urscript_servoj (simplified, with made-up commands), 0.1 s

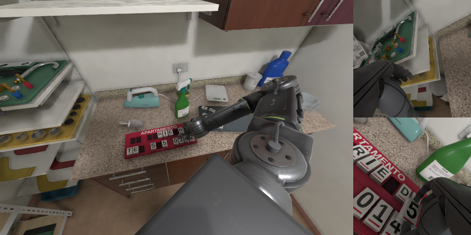R joints 80 84 -124 134 14 -65 106, 362 -346 958, 0 0 -100, 89 -45 0, 23, tips 14 15 91, 15 63 91, 5 38 53, -9 36 47, -18 35 43. L joints 132 43 -115 105 88 -68 62, 547 164 1296, 0 0 -100, -100 0 0, 81, tips 13 10 103, 18 -89 104, 3 -90 105, -11 -90 102, -24 -88 86. Torso joints 856. Base. Head -41 48. Camera 112 -53 1524, 50 -44 -75, -66 -75 0
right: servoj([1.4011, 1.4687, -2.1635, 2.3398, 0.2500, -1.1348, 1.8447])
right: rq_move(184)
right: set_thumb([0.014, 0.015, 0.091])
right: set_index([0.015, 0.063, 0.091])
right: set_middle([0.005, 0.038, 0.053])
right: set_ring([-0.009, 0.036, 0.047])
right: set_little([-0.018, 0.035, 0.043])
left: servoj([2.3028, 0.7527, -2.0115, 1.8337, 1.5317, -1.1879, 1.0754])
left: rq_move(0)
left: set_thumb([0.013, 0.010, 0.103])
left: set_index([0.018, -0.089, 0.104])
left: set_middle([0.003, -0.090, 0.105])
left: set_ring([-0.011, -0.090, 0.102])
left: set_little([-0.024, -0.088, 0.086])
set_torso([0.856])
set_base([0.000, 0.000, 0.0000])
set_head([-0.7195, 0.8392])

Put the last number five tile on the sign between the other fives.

right: servoj([1.3692, 1.2014, -2.1017, 2.3303, 0.3224, -1.3246, 1.9847])
right: rq_move(231)
right: set_thumb([0.015, 0.031, 0.086])
right: set_index([0.017, 0.048, 0.086])
left: servoj([2.3041, 0.7547, -2.0110, 1.8365, 1.5322, -1.1885, 1.0761])
set_base([0.000, 0.000, -0.0001])
set_head([-0.7166, 0.8387])
